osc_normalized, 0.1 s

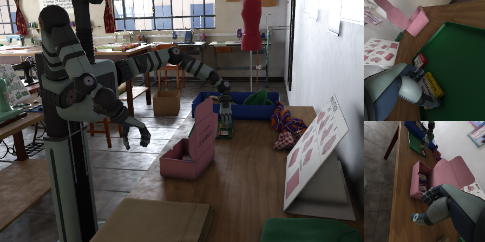R 387 -249 144, 0 -1 -100, 58 82 -1, 40, tips 13 13 105, 18 65 105, 3 65 105, -11 66 102. L 524 400 16, 1 0 -100, -36 93 0, 61, tips 13 -1 105, 18 -74 105, 3 -74 105, -11 -75 102. Base. Camera 965 -1262 577, -35 89 -29, 93 36 -4

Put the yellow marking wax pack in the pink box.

[0.000, 0.000, 0.000, 0.000, 0.000, 0.000, 0.01, 0.000, 0.000, 0.000, 0.000, 0.000, 0.000, 0.000, 0.000, 0.000, 0.000, 0.000, 0.000, 0.000, -0.025, 0.132, 0.000, 0.000, 0.000, -0.13, 0.000, 0.000, 0.000, 0.000, 0.000, 0.000, 0.000, 0.000, 0.000, 0.000, 0.000, 0.000, 0.000, 0.000, 0.000]
